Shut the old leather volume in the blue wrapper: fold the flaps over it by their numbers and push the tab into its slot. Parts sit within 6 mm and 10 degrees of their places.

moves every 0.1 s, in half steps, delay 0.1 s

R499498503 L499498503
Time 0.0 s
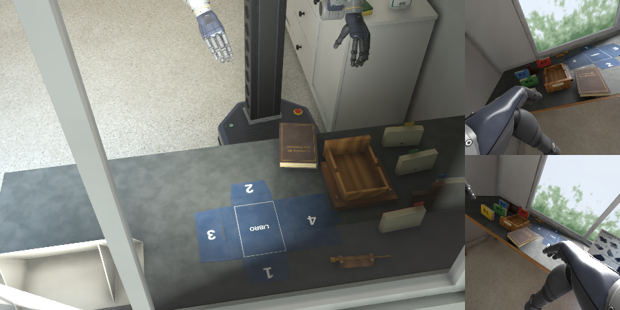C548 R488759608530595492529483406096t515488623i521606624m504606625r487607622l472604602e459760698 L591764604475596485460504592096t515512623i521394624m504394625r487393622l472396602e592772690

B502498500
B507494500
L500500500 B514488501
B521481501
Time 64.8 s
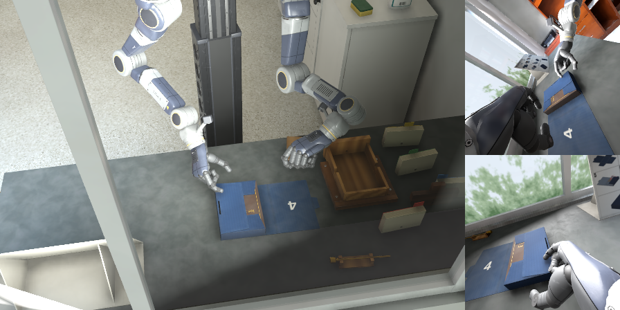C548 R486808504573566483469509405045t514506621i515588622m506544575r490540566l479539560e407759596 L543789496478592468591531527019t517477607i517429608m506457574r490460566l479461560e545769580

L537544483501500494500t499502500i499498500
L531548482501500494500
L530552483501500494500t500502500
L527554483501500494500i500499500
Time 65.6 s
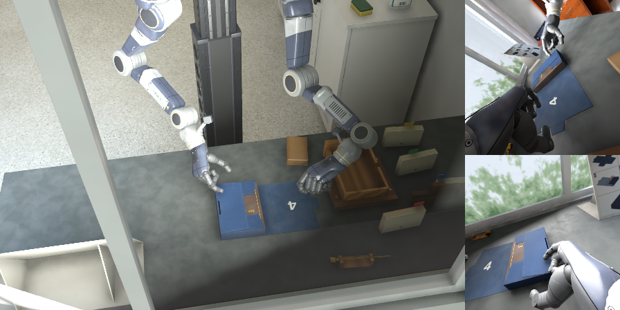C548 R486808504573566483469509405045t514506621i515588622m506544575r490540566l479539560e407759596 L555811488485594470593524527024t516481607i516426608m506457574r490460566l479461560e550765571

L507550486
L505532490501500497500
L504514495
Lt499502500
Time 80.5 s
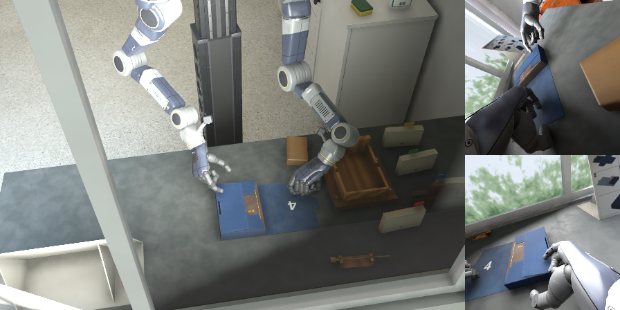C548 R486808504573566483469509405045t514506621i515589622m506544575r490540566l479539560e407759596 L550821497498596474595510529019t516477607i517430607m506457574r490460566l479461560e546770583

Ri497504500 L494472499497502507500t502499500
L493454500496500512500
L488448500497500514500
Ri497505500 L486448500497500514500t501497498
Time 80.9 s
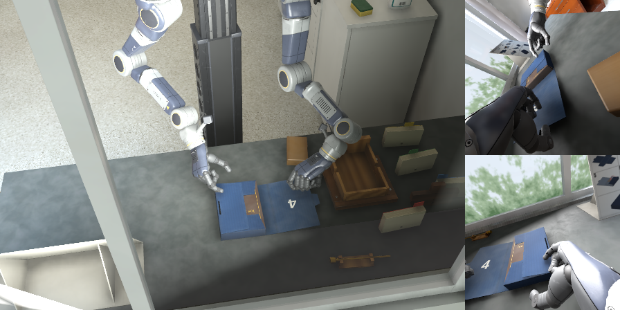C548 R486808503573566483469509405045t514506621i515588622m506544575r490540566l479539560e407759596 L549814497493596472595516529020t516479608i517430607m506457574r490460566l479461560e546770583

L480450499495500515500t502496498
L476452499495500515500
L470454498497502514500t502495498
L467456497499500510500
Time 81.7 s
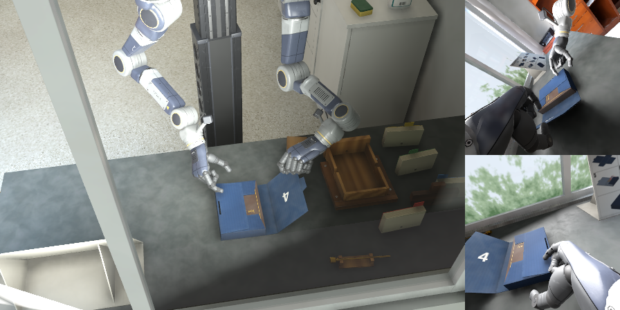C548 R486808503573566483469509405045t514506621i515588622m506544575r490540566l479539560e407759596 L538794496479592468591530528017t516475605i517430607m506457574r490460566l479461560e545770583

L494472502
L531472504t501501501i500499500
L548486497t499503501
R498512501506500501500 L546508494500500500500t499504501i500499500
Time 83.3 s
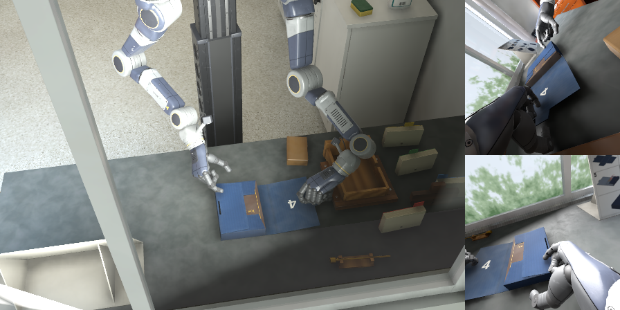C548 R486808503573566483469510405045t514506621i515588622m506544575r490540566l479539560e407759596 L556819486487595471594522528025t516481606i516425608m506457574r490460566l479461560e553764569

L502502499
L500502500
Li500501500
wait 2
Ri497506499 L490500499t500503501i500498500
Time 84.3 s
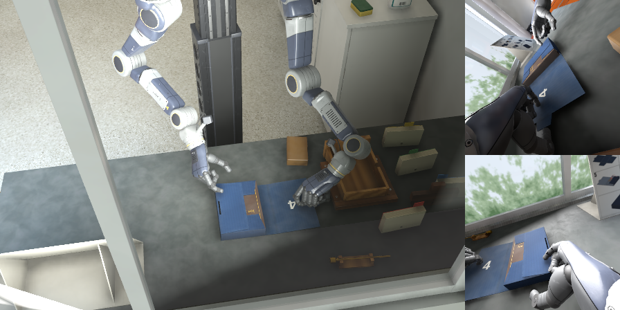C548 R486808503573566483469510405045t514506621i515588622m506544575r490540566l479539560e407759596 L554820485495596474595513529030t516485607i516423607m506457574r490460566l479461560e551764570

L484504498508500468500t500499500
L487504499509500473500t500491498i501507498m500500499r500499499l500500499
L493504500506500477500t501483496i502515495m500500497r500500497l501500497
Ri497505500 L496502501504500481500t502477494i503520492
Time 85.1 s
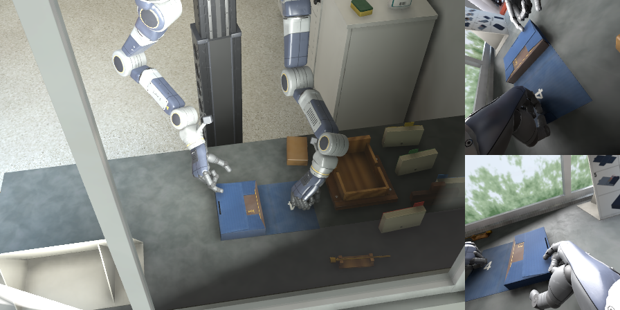C548 R486808503573566483469510405045t514506621i515588622m506544575r490540566l479539560e407759596 L552821485527595483594479528000t518459601i520445601m506457569r491460561l479460555e547765571

L499500503t500513505i498490506r500501503l500500502
Lt500512505r499500502
L499504503499500503500i499498502r499499503l500501503
L499506503499500506500t500497500i500503500m500499500r500499501l500500502
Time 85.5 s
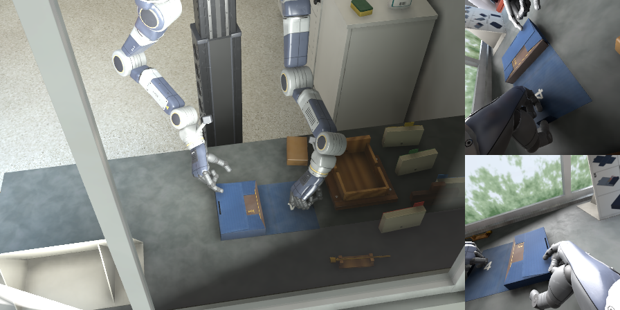C548 R486808503573566483469510405045t514506621i515588623m506544575r490540566l479539560e407759596 L552820486529594483593477528010t518472606i518437606m506457574r490460564l479461557e547765571

Ri497505499 L499506503498500508500t500495498m500500498r500499499l501500500
Rt501500500 L499508503495500515500t500494498i501504499m500500497l500499498
L498506501495500518500r500500498
L493494497497500514500i500502500
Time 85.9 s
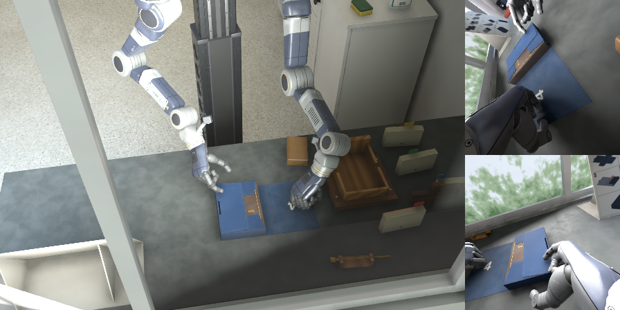C548 R486808503573566483469510405045t514506621i515588622m506544575r490540566l479539560e407759596 L552821486521596481595486529005t517469605i519441606m507457571r490459564l479460558e547766572

L488482493498500508500r500500499
L492474484496500512500i499499501m500500501r500500501
L497474481493500522500t500503501i499495501m500500502r500500502l500500501
L502476477492500529500t500505502i499493502l501501502
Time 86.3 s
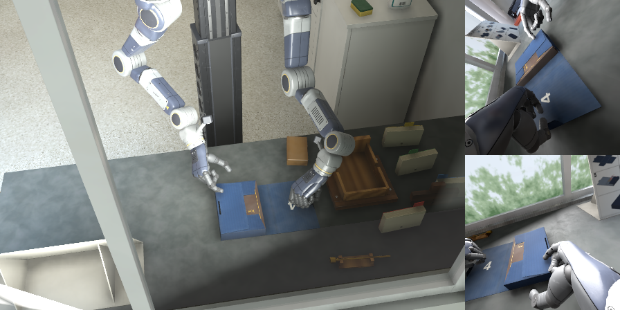C548 R486808503573566483469510405045t515506621i515588622m506544575r490540566l479539560e407759596 L550817483511597478596496529002t518467605i518441606m507457571r490460563l478460557e547765571

Rt499500500 L505478475492500532500m500500502r500500502
L508480476491500527500t499505501i499495501m500500502l500500501
L515486479493500522500i499496500l500500501
L522494479t499505500i499496500
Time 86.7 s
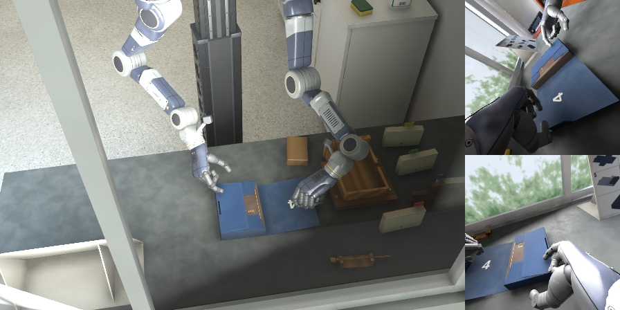C548 R486808503573566483469510405045t514506621i515588622m506544575r490540566l479539560e407759596 L550812478491596472594517528012t517473607i517433608m507457574r490460566l479461559e550762565

L524504482i500497500
L514518488t500504500i500496500
L502532496t500503500
L497536499t499505500i499495499
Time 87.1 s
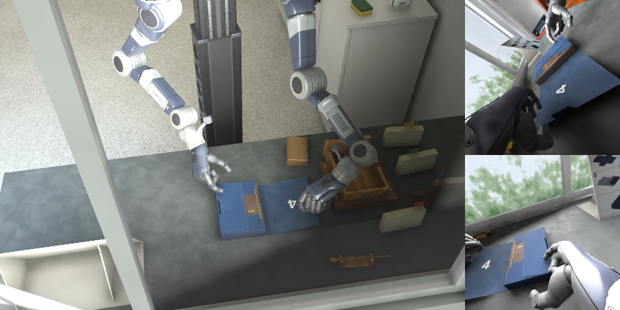C548 R486808503573566483469510405045t514506621i515588622m506544575r490540566l479539560e407759596 L554814474488595471594521528019t517477606i517429608m507457574r490460566l479461560e554758560

L500532500
L500520500t500502500
L500508500
Ri497506500
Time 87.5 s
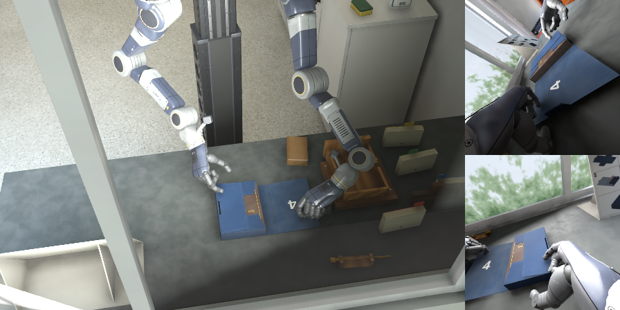C548 R486808503573566483469510405045t514506621i515588622m506544575r490540566l479539560e407759596 L554820474488595471594520528025t516481606i516425607m507457574r490460566l479461560e555757559

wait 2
L488502500t500501500
L481500500
L481490500t500501501
L487476499t501500501
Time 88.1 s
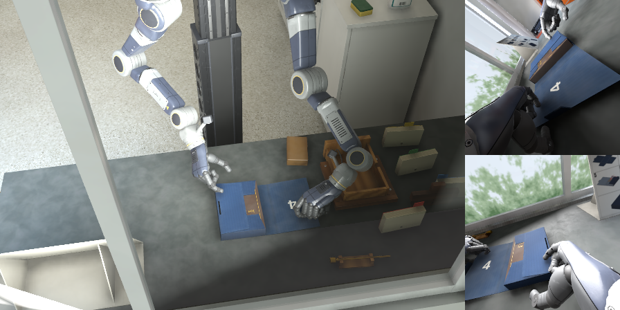C548 R486808503573566483469510405045t514506621i515588622m506544575r490540566l479539560e407759596 L552820474488595471594520528026t516482606i516424607m507457574r490460566l479461560e554757559

L487470499
Rt501500500 L486472500t500497499i500503500
L488474500t500495498i501505499m500500499r500500499l500500499
L490478499t500497499i500503500m500499500r500500501l501500500
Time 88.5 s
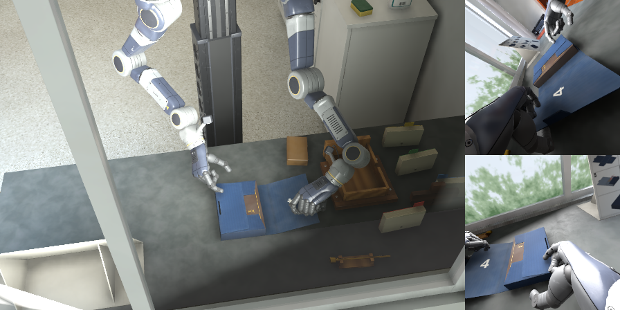C548 R486808503573566483469510405045t514506621i515588622m506544575r490540566l479539560e407759596 L549815474488595471594520528025t517481607i516425607m507457574r490460566l479461560e552759561

Rt499500500i497505499 L491480501t500497500i500503500l501500500
L491478501i500501501r500500501
L476466499503500491500t500501500i500502500
L459452496505500482500t501493498i502509497m500500498r500500497l500500498
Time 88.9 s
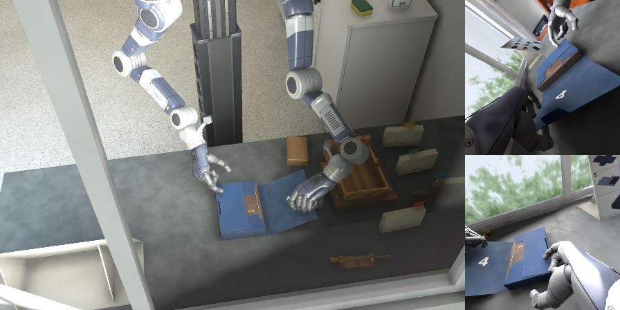C548 R486808503573566483469510405045t514506621i515588622m506544575r490540566l479539560e407759596 L547810474488595471594520528019t516477606i517429607m507456574r490460566l479461560e551760562

L451444494505500485500t501487496i502514494m500500497l500500497
L447446496t501488497i502510496m500500497r500500497
Rt501500500 L445448496t500505502i499492503m500500502r500500502l500500502
Ri498505501 L441452493500500500500t500511504m500500502r500500502l500500502
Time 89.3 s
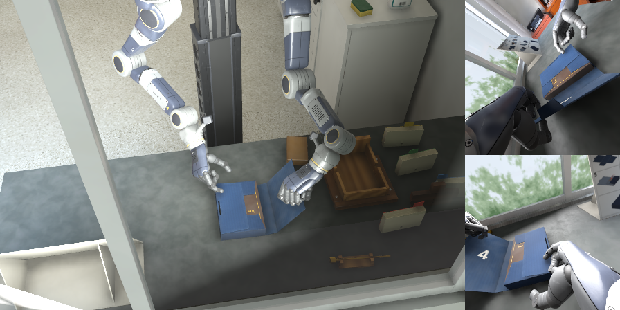C548 R486808503573566483469510405045t513506621i515588621m506544575r490540566l479539560e407759596 L537799473497597474595510529004t517468603i519441603m507456571r490460563l479461557e546760562

R497514502504502495500 L438458493t499512503
R497514502501502490500 L435466492i499497501m500500501r500500501l500500501
R499514503500502488500i497506500 L431474493498498504500t500503500e472496497
R501514504501502487500 L428480492498496508500t501500500
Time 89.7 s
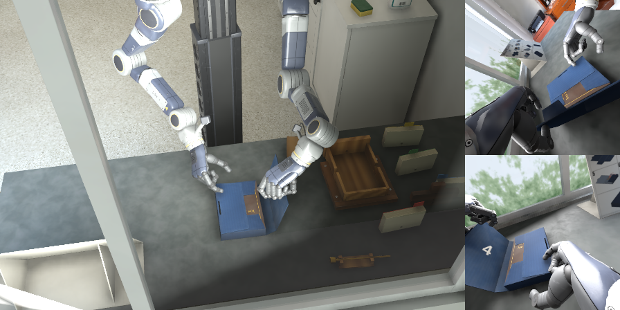C548 R486808503576563482469510405044t514506621i516587622m506544575r490540566l479539560e407759597 L523790471497597474595510529022t517480607i517430607m507456573r490460566l479461559e542760561

R501514504501502487500 L428490492498496511500t500499500
R499514503501502487500 L430498491496496512500t500497499
R499514503501500487500 L431508493494496513500t500497499
R501514502501500490500t499499500 L431516493494496516500t500497499
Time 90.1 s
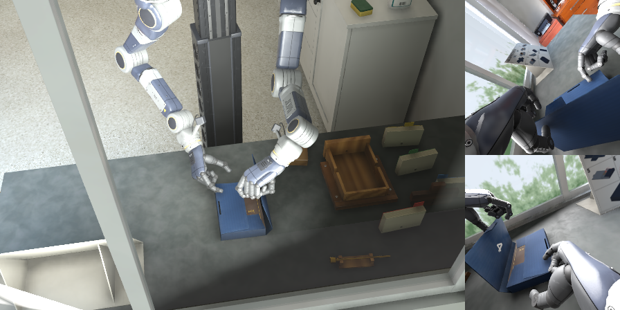C548 R486808503581554479469510406044t514506621i515588622m506544575r490540566l479539560e408758600 L507787469491596472593518531022t517480607i517430607m507456574r490460566l479461560e536759561

R502512503501500494500 L435526492494496516500t500497499
Rt501500500 L441536493494494513500
Rt501500500i496506499 L449546495494496513500t500498500
R503512501506500501500 L455552496495498510500t500498500
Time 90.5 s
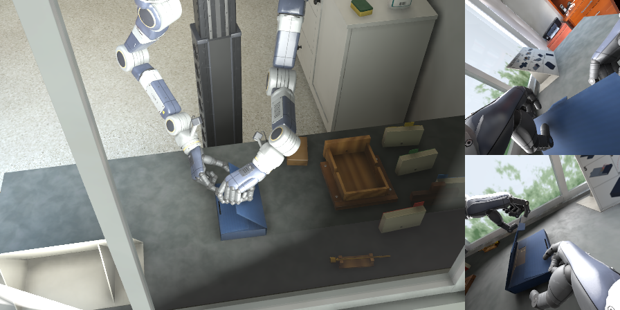C548 R486808504584549477469510405045t514506621i515588622m506544575r490540566l479539560e409758601 L492792467482593468590529534019t517477606i517430607m507456574r490460566l479461560e533760564

L470544498498498501500
R503510501 L484532498502500492500
R504504502 L491526497504500488500
R504496502 L492524498504500488500t500500501
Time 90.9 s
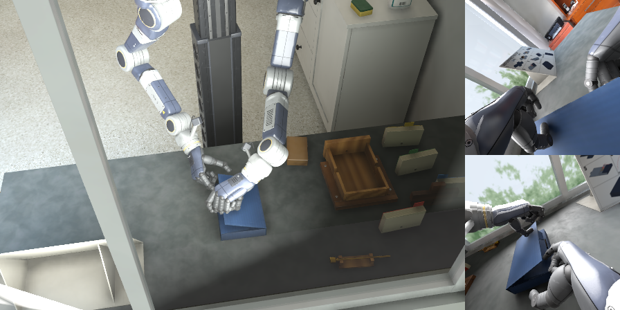C548 R486808504584549477469510405045t515506621i515588622m506544575r490540566l479539560e409758601 L485802466481592467589530534017t517475606i517430607m507456574r490460566l479461560e531760564

R503494501 L496514501503500493500t500501501
R500496500t499500500
R487496502508500502500i499503500 L499498503
R473492496517498504500t501500500
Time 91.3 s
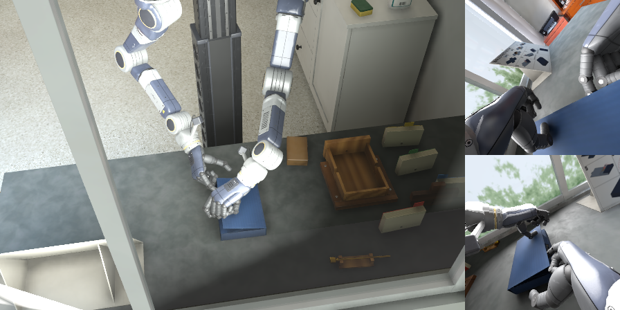C548 R486807503584550478469511406046t515506621i513591622m506544575r490540566l479539560e408758600 L484805465486594469590524535017t517475606i517430607m507456574r490460566l479461560e530759562

R469492485525498505500t501500500i500501500e418470418 Lt501501500
R474490474529496508500i501499500e421466397
R485490467524496508500i501498500e443470394 Lt501501500
R498490463520496506500i502496500
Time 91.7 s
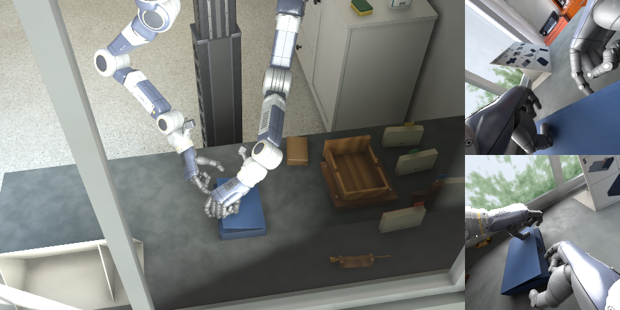C548 R479806500582556489470525408047t515506621i513592622m506544575r490540566l479539560e393752585 L484805465487594469591524535018t517476606i517430607m507456574r490460566l479461560e530759562

R503494460518498505500 L502504503
R505496461512498504500 L499508503
R508498471506500501500 L499508503
R508502483 L499502503
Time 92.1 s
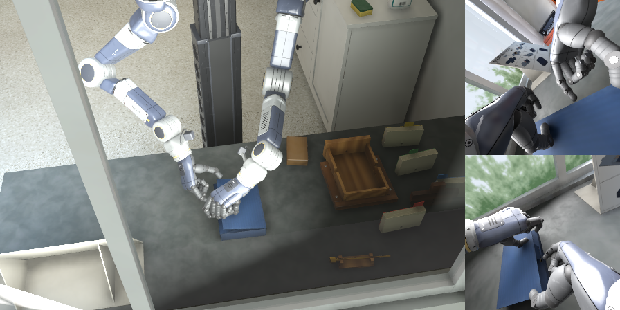C548 R479805492580560498471536411045t515506621i515589622m506544575r490540566l479539560e387747565 L484806465487594469591524535018t517476606i517430607m507456574r490460566l479461560e530759562

R506502491500500500500
hold
hold
hold
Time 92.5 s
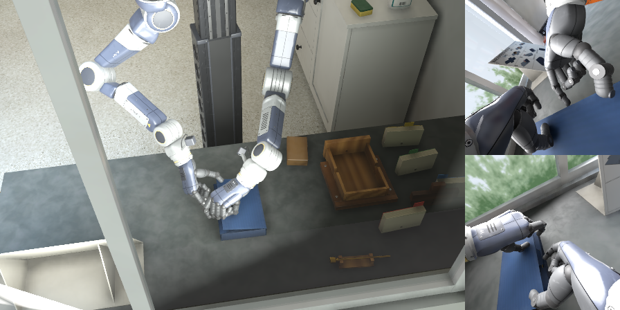C548 R480805489580560499471537412045t515506621i515589622m506544575r490540566l479539560e388747561 L484806465486594469591524535018t517477606i517430607m507456574r490460566l479461560e530759563

Lt499500500
Rt498500500
hold
Rt500499500
Rt501500500 Lt500500501
hold
Rt499500500 L502498503
R504498502t499500500
L502498503
hold
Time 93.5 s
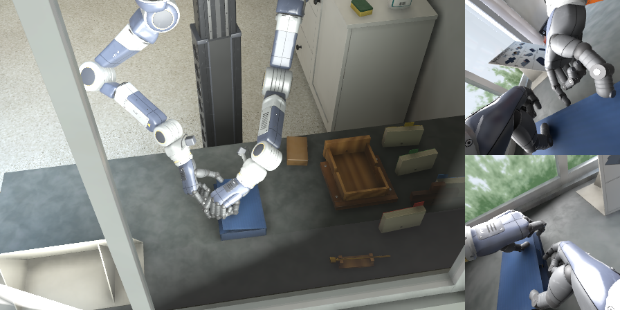C548 R480805489580560499471537412045t514506621i515589622m506544575r490540566l479539560e388747561 L484806465486594469591524535018t516476607i517430607m507456574r490460566l479461560e530759563

R501500502
Lt501501500
R504498502
R507498503
R509496503
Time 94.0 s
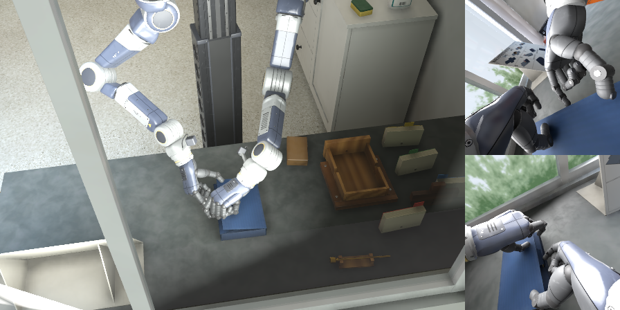C548 R481805489580560499471537412045t514506621i515589622m506544575r490540566l479539560e388748561 L484806466486594469591524535018t517476607i517430607m507456574r490460566l479461560e530759563

R510496505 L501500502
R509498503
R507498503 Lt500500499
hold
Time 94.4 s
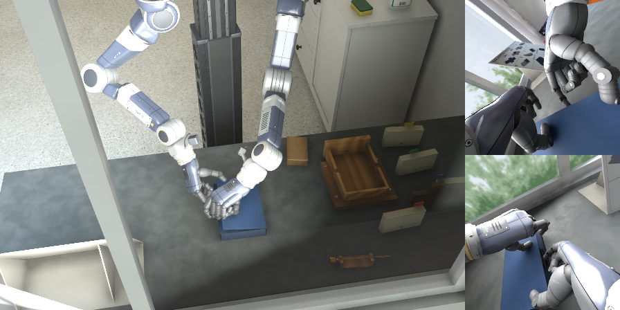C548 R483805489580560499471537412045t514506621i515589622m506544575r490540566l479539560e390749562 L484806465486594469591524535018t517477607i517430607m507456574r490460566l479461560e530759563

Ri500499500
L501500504
hold
Lt500500501
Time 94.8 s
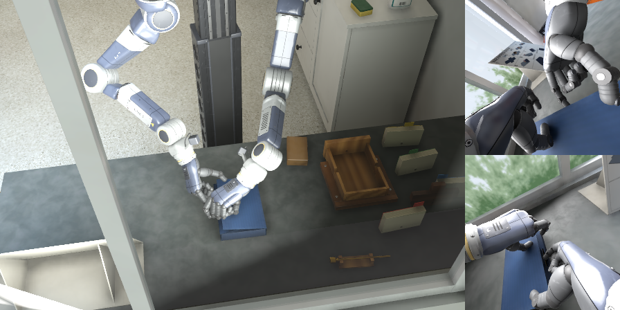C548 R483805489580560499471537412045t514506621i515588622m506544575r490540566l479539560e390749562 L484807466486594469591524535018t517476605i517430607m507456574r490460566l479461560e530759563

hold
hold
R498500501
R497500502
hold
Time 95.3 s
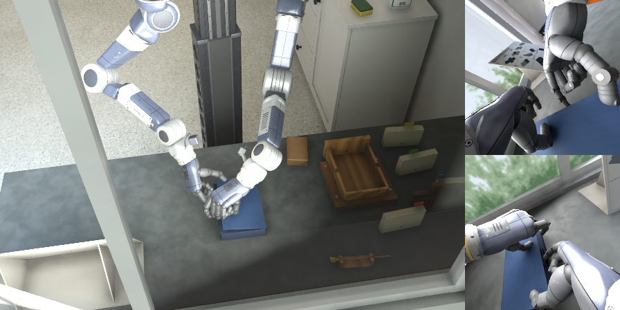C548 R483805489580560499471537412045t514506621i515588622m506544575r490540566l479539560e390749562 L484807466486594469591524535018t517476606i517430607m507456574r490460566l479461560e530759563

L501498502t501500500
R501498502
hold
L501500502
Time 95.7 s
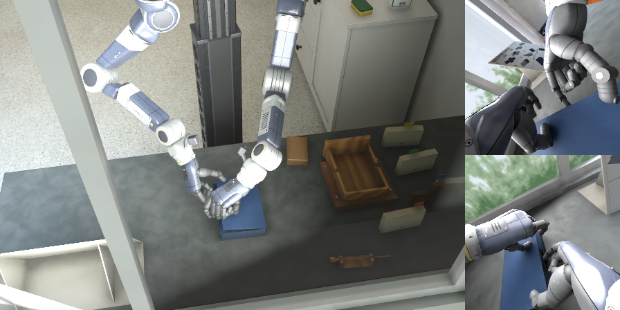C548 R482805489580560499471537412045t514506621i515588622m506544575r490540566l479539560e389749562 L484807466486594469591524535018t517476606i517430607m507456574r490460566l479461560e530759563

L501502502
L499506503
L499508503
L498510501
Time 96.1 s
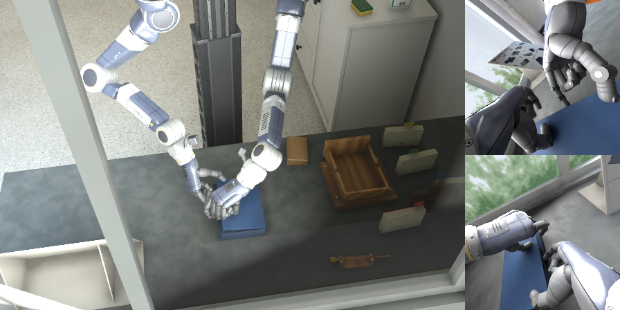C548 R482805489580560499471537412045t514506621i515588622m506544575r490540566l479539560e389749562 L484807466486594469591524535018t517476606i517430607m507456574r490460566l479461560e530759563

R497496502 L498510501501500494500
R489496502 L498512501503500491500
R487496502 L498512501502500489500t499501501
R488496500e487486492 L499512503503500491500
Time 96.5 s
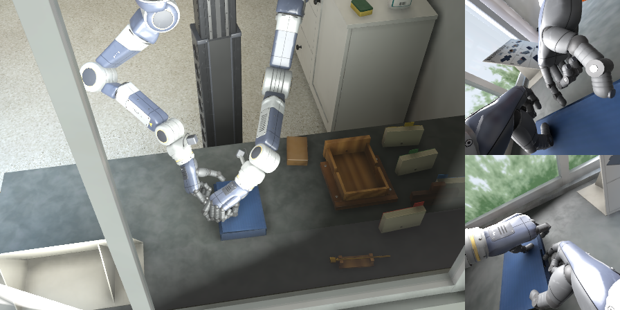C548 R481805489580560499471537412045t514506621i515588622m506544575r490540566l479539560e389748562 L483810466490595470591521535018t517476606i517430607m507456574r490460566l479461560e529758561

L499510503503500493500
L502510503
R501498502 L502510503
hold
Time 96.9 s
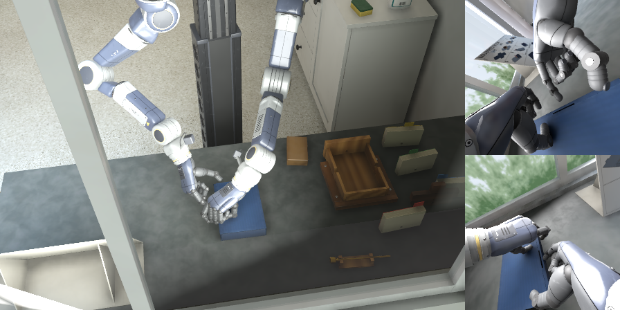C548 R479804489580560499471537412045t514506621i515588622m506544575r490540566l479539560e387746561 L483811466495596472592515535018t516476606i517430607m507456574r490460566l479461560e529757560

R500500500
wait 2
Lt501501502
R498494501498500501500t501497503i500503504 L502504503497498502500t501504502i500498500
R492486503495500503500t504497503i500503503 L503494505491494501500t501505502
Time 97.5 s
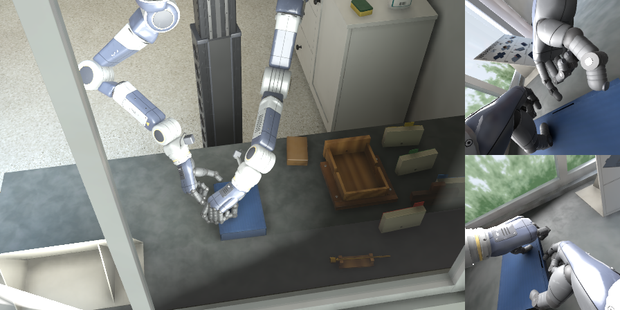C548 R479804489580560499471537412045t514506622i515588622m506544575r490540566l479539560e387746561 L483811466495596472592515536018t516476606i517430607m507456574r490460566l479461560e529757560

R486476507493500507500t504495502i500504502 L507480510488490500500t501508502i500496500
R484466513493500507500t501497500 L509460518486490500500
R483460518492498505500t498496500i500504500 L516444528486490500500t499504500i499496500
R481458522492498505500t498497500i500503500 L527436537486488500500t499500499
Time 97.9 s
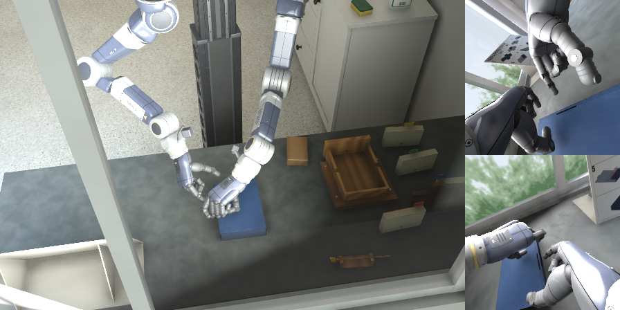C548 R476799490577563496470531410053t517501624i515593625m506544575r490540566l479539560e385745565 L485805467498593463590518540027t517483608i517426608m507456574r490460566l479461560e530762567

R480456525492498505500t499495500i500505500e480476525 L535432546487488499500t498504504i498492507
R484456527493498507500e481476526 L538434551487490499500t499508512i499486517
R485456529493500507500t500495500i500504500e484476530 L538440551487490499500t499518516i499479516
R486458530492500505500 L536450548487490499500t498522511i501482508
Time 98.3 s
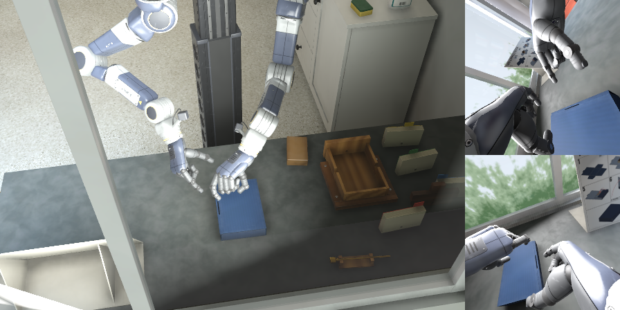C548 R471789495574566493469524408061t515495624i515599625m506544575r490540566l479539560e381740571 L492791477502589454586522546041t516490616i514412621m507456574r490460566l479461560e534768581

R489460531492498505500t500496499i500504499 L529460541487490499500t501519504
R490466528492498505500e500494543 L524472532487488499500t500510500i500494499
R492472524493498504500t500496499i501504499e507502543 L514482522492492498500t500504499i500496499
R495478518493500504500e506502532 L507492510496496501500
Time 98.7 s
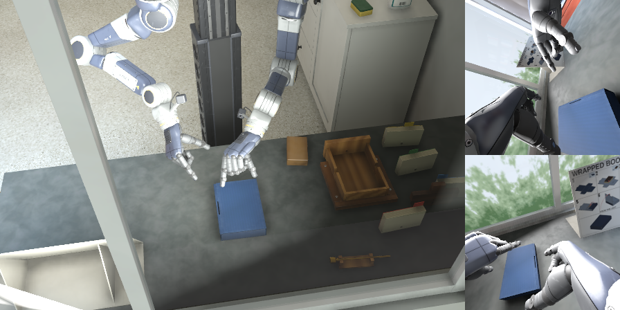C548 R468781501572569489469517407067t515491623i515603624m506544575r490540566l479539560e379737580 L498783485507584446583525550069t515511623i515397624m507456574r490460566l479461560e538771592

R498486511494500506500
hold
R502498503
hold
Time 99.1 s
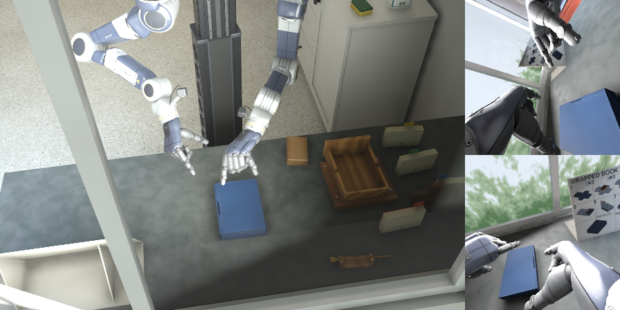C548 R468779502570571487469514406071t515488623i516605624m506544575r490540566l479539560e380737585 L498783485507583445582526551071t515512623i515394624m507456574r490460566l479461560e538772594

hold
hold
hold
hold
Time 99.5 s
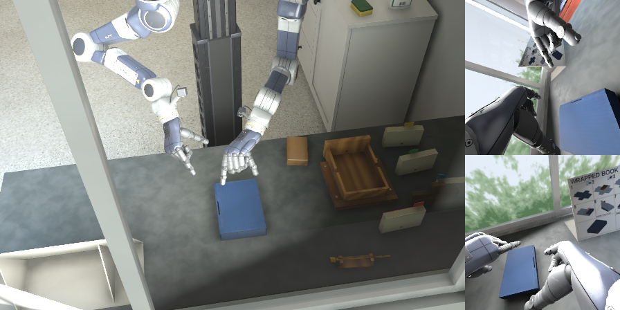C548 R468779503570571487469514406071t515488623i516605624m506544575r490540566l479539560e380737585 L498783485507583445582526551072t515512623i515394624m507456574r490460566l479461560e539772594

hold
hold
hold
